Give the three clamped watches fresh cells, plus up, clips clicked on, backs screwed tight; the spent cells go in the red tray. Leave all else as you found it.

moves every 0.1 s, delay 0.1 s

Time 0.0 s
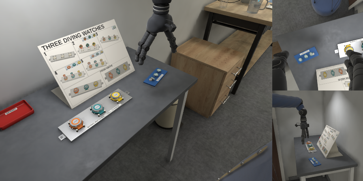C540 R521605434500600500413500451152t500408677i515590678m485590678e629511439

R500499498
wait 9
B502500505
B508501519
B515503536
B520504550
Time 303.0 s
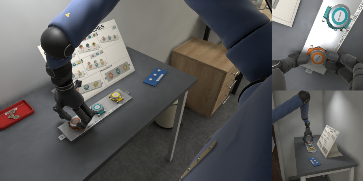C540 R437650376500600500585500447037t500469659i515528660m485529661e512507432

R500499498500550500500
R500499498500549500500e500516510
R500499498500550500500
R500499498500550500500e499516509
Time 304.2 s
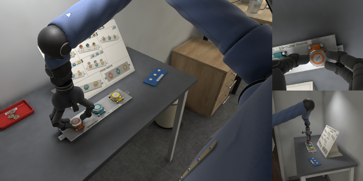C540 R437650376500600500407500464037t500469659i515528660m485528661e513525443

R499499499500535500500
R499499499500527500500
R499499499500520500500
R499499499500515500500
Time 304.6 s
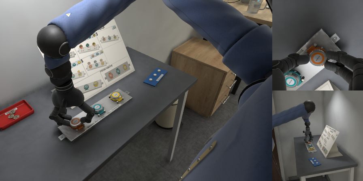C540 R437650376501600500400501506037t500469659i515528660m485528661e512528444

R499499499500512500500
R499499499500508501500
hold
hold
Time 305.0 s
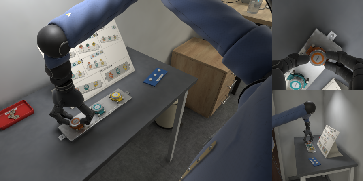C540 R437650375500600500401500517037t500469659i515528660m485528661e513529445

Rt500507497i500495498m500494497
Rt500503499i500498499m500497499
Rt500499500i500501500m500501500
Rt500498500i500502500m500502500
Rt500497500i500504500m500504500
Rt500496500i500505500m500505500
Rt500496500m500504500
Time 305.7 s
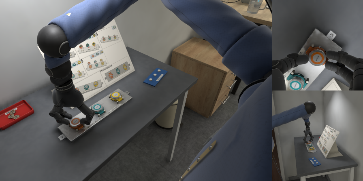C540 R437650376500600500402500517043t500466659i515531660m485531661e513529445

Rt500498500i500503500m500503500
hold
hold
R501496499t500501500m500500499
R501493499
